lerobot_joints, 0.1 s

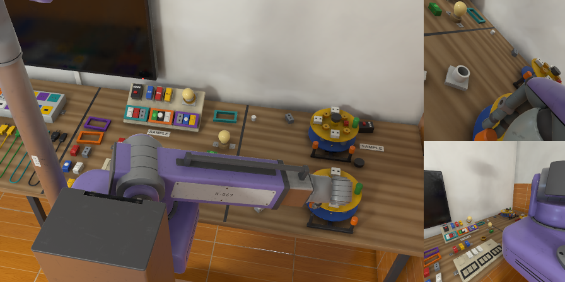R joints 73 74 53 39 -76 -98, 306 -448 119, 2 0 -100, 97 25 2, 13, tips 15 31 122, 24 59 122, 6 59 123, -8 28 64, -17 31 57. Torso joints 702. Base. Camera -623 -305 1312, 68 13 -72, 19 -98 0
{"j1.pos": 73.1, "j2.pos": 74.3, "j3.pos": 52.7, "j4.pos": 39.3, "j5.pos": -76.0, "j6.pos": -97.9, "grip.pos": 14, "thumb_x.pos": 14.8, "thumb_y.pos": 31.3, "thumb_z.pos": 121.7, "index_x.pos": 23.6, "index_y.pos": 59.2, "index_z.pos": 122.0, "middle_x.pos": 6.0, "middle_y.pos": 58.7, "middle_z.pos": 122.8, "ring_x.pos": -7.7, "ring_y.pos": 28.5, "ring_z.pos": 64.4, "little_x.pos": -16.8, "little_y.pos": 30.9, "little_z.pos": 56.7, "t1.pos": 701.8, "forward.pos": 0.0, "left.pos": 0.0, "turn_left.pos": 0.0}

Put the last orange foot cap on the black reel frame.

{"j1.pos": 74.7, "j2.pos": 72.9, "j3.pos": 61.8, "j4.pos": 38.2, "j5.pos": -76.5, "j6.pos": -100.5, "grip.pos": 0, "thumb_x.pos": 15.5, "thumb_y.pos": 42.5, "thumb_z.pos": 118.4, "index_x.pos": 22.5, "index_y.pos": 53.0, "index_z.pos": 120.2, "middle_x.pos": 5.7, "middle_y.pos": 53.9, "middle_z.pos": 120.8, "ring_x.pos": -8.0, "ring_y.pos": 28.7, "ring_z.pos": 62.7, "little_x.pos": -16.7, "little_y.pos": 30.9, "little_z.pos": 57.8, "t1.pos": 701.8, "forward.pos": 0.0, "left.pos": 0.1, "turn_left.pos": 0.0}
